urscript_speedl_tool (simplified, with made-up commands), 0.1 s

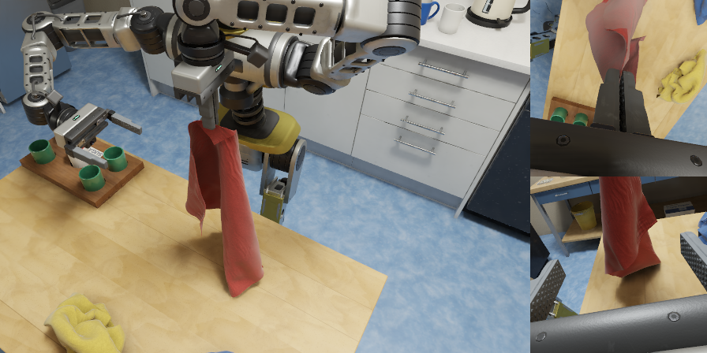R -309 593 656, 90 18 -39, -40 -1 -92, 110. L -89 438 551, 0 100 0, -40 0 -92, 2. Base. Camera 1691, 1 72 69, 100 -1 0

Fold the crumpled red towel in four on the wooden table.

right: speedl(in_tool([0.000, 0.000, 0.000, 0.00, 0.00, 0.00]), a=5)
right: rq_move(0)
left: speedl(in_tool([0.000, 0.000, 0.000, 0.00, 0.00, 0.00]), a=5)
left: rq_move(255)
set_base([0.000, 0.000, 0.00])
